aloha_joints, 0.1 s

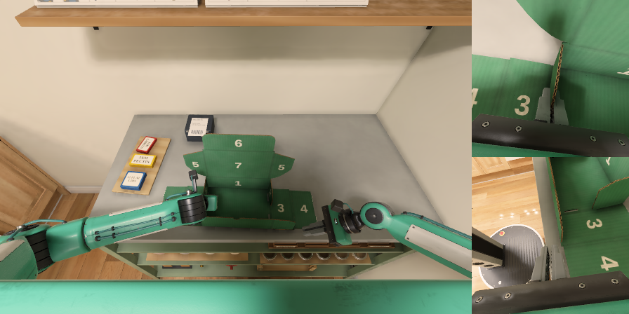R joints 4 65 -43 116 92 -44 110, 365 -232 904, 4 71 -70, 100 -4 2, 5. L joints 33 36 -77 112 6 -75 76, 499 113 877, 57 -3 -82, -5 -100 0, 2. Torso joints 808. Base. Head 0 52. Camera 128 -2 1593, 62 0 -78, 0 -100 0
[0.574, 0.623, -1.340, 1.959, 0.106, -1.314, 1.322, 0.02, 0.063, 1.129, -0.750, 2.019, 1.611, -0.763, 1.922, 0.05, 0.808, 0.000, 0.000, 0.000, -0.001, 0.901]

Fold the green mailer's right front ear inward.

[0.565, 0.627, -1.344, 1.954, 0.075, -1.296, 1.335, 0.00, 0.092, 1.070, -0.782, 2.037, 1.518, -0.775, 2.013, 0.07, 0.808, 0.000, 0.000, 0.000, -0.002, 0.900]
